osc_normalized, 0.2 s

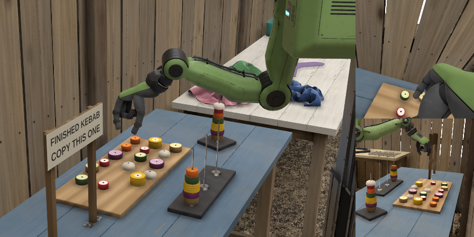R 491 -235 211, 18 23 -96, 80 -60 0, 24, tips 15 20 124, 15 74 125, 7 43 74, -10 40 66. Base. Camera 485 1280 802, -8 -93 -35, -100 8 3

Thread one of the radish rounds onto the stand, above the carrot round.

[0.179, -0.073, -0.214, 0.024, -0.014, -0.050, 0.51, 0.000, 0.000, 0.000, 0.000, 0.000, 0.000, 0.000, 0.000, 0.000, 0.000, 0.000, 0.000, 0.000, 0.000, 0.000]
